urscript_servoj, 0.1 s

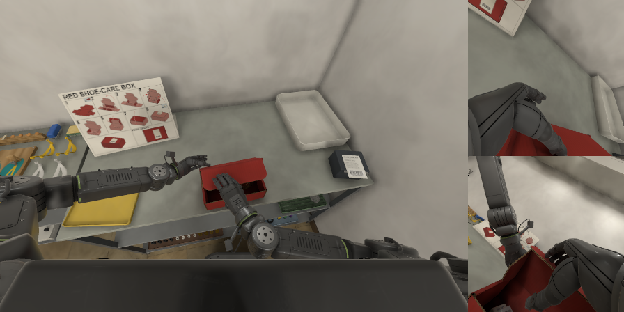R joints 13 34 -79 126 122 51 -102, 343 42 188, 60 37 -71, 60 38 71, 71, tips 13 -2 104, 18 81 105, 3 81 105, -10 81 102, -23 80 90. L joints 53 53 -100 99 143 13 35, 494 113 125, 20 -95 -22, -76 -29 58, 81, tips 12 6 103, 18 -88 105, 3 -90 105, -10 -90 102, -23 -87 86. Torso joints 855. Base. Head 0 56. Camera 124 1 713, 56 0 -83, 0 -100 0
servoj([0.2218, 0.5977, -1.3871, 2.1965, 2.1284, 0.8968, -1.7716]) # right
rq_move(32) # right
set_thumb([0.013, -0.002, 0.104]) # right
set_index([0.018, 0.081, 0.105]) # right
set_middle([0.003, 0.081, 0.105]) # right
set_ring([-0.010, 0.081, 0.102]) # right
set_little([-0.023, 0.080, 0.090]) # right
servoj([0.9241, 0.9289, -1.7508, 1.7321, 2.4958, 0.2209, 0.6091]) # left
rq_move(0) # left
set_thumb([0.012, 0.006, 0.103]) # left
set_index([0.018, -0.088, 0.105]) # left
set_middle([0.003, -0.090, 0.105]) # left
set_ring([-0.010, -0.090, 0.102]) # left
set_little([-0.023, -0.087, 0.086]) # left
set_torso([0.855])
set_base([0.000, 0.000, 0.0000])
set_head([-0.0007, 0.9770])

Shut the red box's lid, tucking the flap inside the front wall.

servoj([0.1831, 0.6019, -1.4010, 2.1489, 2.0410, 0.8788, -1.7006]) # right
rq_move(35) # right
set_index([0.017, 0.081, 0.105]) # right
set_ring([-0.010, 0.080, 0.102]) # right
set_little([-0.023, 0.081, 0.090]) # right
servoj([0.8602, 0.9384, -1.6995, 1.7504, 2.4171, 0.2612, 0.6069]) # left
set_thumb([0.012, 0.008, 0.103]) # left
set_index([0.018, -0.089, 0.104]) # left
set_middle([0.004, -0.090, 0.105]) # left
set_ring([-0.011, -0.090, 0.102]) # left
set_little([-0.024, -0.087, 0.086]) # left
set_base([0.000, 0.000, 0.0002])
set_head([0.0016, 0.9758])
